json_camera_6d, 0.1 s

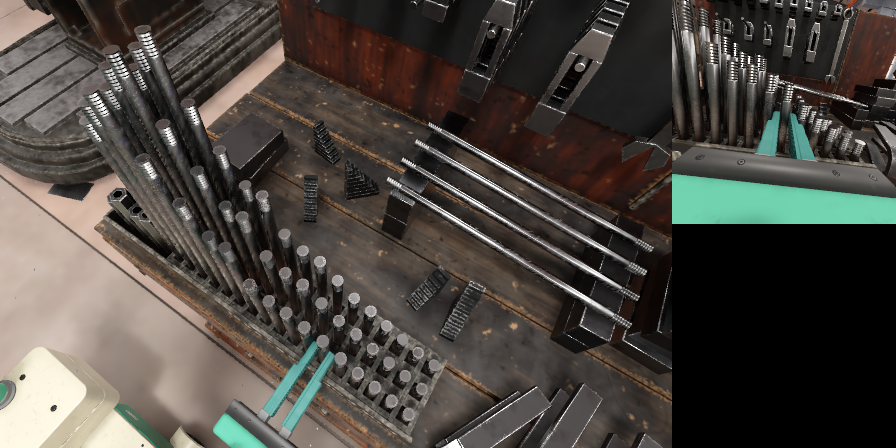R -24 203 582, 56 -72 42, 83 49 -27, 17. Camera 722, 0 -49 -87
{"arm": {"position": [-0.024, 0.203, 0.582], "rotation": [0.006, -0.497, -0.867, 0.831, 0.485, -0.273], "gripper": 0.017}}

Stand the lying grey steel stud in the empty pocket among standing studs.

{"arm": {"position": [-0.024, 0.205, 0.586], "rotation": [-0.001, -0.492, -0.871, 0.831, 0.484, -0.275], "gripper": 0.000}}
